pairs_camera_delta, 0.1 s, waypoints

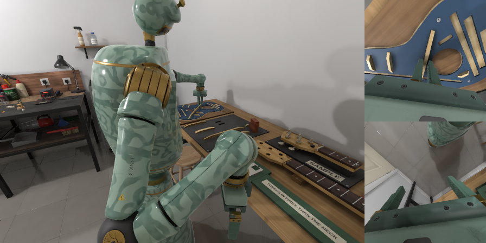R 127 249 462, 3 90 43, 8 -43 90, 110. L 153 -150 1432, 3 91 42, 92 14 -37, 13. Base. Camera 511, -4 -91 -42

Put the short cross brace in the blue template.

R: position x=+0 y=+1 z=+0 | L: position x=-1 y=-23 z=-22 rotation rx=-1.0 ry=+0.1 rz=+0.3 | base forward=+0 left=+0 turn_left=+0.0
